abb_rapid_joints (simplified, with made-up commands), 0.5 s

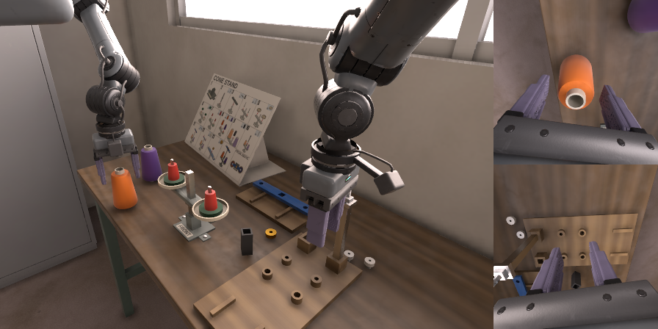R joints 87 63 -124 116 -57 -16 36, 349 -336 190, 0 0 -100, -98 -21 0, 40. L joints 60 48 -125 124 -47 -46 51, 181 221 98, -1 0 -100, 98 -22 -1, 76. Torso joints 553. Base. Camera -9 -592 528, 54 70 -46, 80 -61 1
T_ROB_R: MoveAbsJ [87.4,63.0,-123.9,115.6,-56.8,-15.7,35.8], v10, fine, tool0;
T_ROB_R: g_MoveTo 40.2;
T_ROB_L: MoveAbsJ [60.4,48.2,-124.5,123.8,-47.1,-45.6,50.8], v10, fine, tool0;
T_ROB_L: g_MoveTo 75.7;
Set_torso [553.3];
Set_base [0.0,0.0,0.0];

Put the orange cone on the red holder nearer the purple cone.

T_ROB_L: MoveAbsJ [58.1,47.3,-124.9,120.1,-42.9,-45.4,46.9], v50, fine, tool0;
T_ROB_L: g_MoveTo 35.7;
